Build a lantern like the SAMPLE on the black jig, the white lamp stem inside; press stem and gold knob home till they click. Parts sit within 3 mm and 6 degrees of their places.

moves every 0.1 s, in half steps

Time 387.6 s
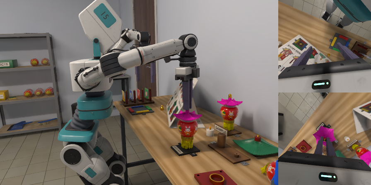C513 R545569456501600500561500580014e473518441 L505556565500600500428500569110e479483635

R500522497
R500524497
hold
hold
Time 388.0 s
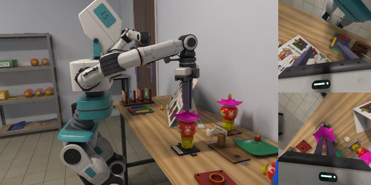C513 R545569456501600500561500580014e473519441 L505556565500600500428500569110e479483635

R500514497
R500508497
R500502497
R498498499
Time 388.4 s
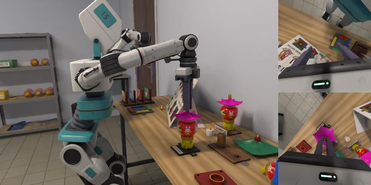C513 R545569455500600500561500580014e473519441 L506557565500600500428500569110e479483635

hold
hold
R500498500500500500522
hold
hold
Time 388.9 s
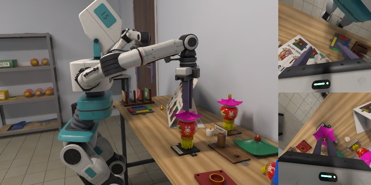C513 R545569455500600500561500580030e473519441 L506556565500600500428500569110e479483635

hold
R500498500
R500490500
R500476500
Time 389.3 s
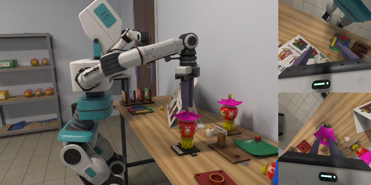C513 R545567455500600500561500580036e473518442 L506556565500600500428500569110e479483635

R498458499e506476512
R495446494
R482448477
R468458456
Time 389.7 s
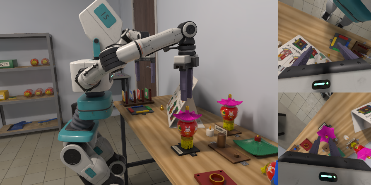C513 R542556452500600500561500580036e472514443 L506557565500600500428500569110e479483635

R453472436
R446484425
R443492423
R443496426
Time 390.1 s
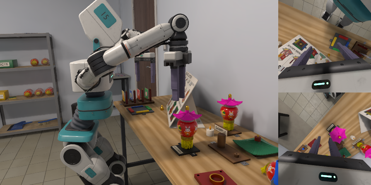C513 R531553435500600500561499580036e463516437 L506556565500600500428500569110e479483635

R452498437e460510480
R462500450e470500487
R476498465e482496494
R484500478e488498496
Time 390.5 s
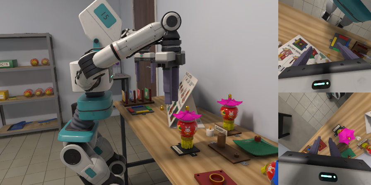C513 R523553426500600500561500580036e456518433 L506557565500600500428500569110e479483635

hold
hold
hold
R500500500
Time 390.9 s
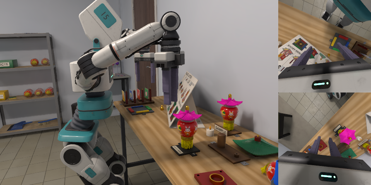C513 R523553425500600500561500580036e456518433 L506557565500600500428500569110e479483635

hold
hold
hold
hold
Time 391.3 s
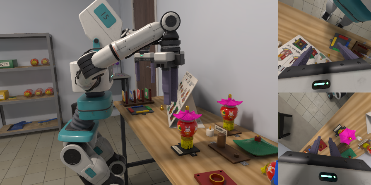C513 R523553425500600500561500580036e455518433 L506557565500600500428500569110e479483635

hold
hold
hold
hold
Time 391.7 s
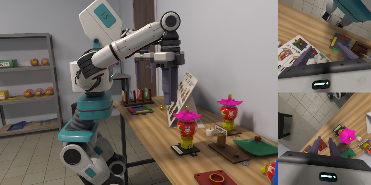C513 R523553425500600500561500580036e455518433 L506557565500600500428500569110e479483635

done
